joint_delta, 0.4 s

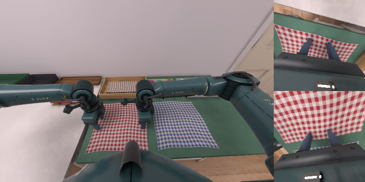R joints 84 25 -94 115 -98 87 0, 356 -44 13, 0 -1 -100, 100 0 0, 51. L joints 91 50 -102 124 -96 80 -15, 360 173 15, 0 1 -100, 100 -1 0, 51. Torso joints 281. Base. Camera 113 -4 436, 75 -3 -66, -4 -100 0

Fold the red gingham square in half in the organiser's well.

R497499498498497498499500 L495499498498495497500500
